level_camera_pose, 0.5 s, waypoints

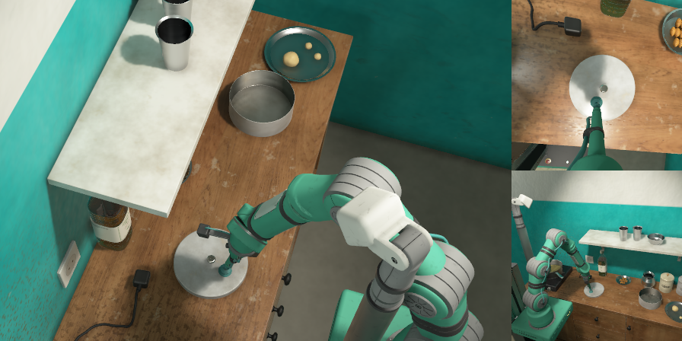R 11 1685 729, -17 98 11, -1 -12 99, 0. Camera 1704, 4 86 51, 100 -5 0
R503921432483598511499488599000

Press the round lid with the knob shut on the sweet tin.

R506909443484598513507488599000
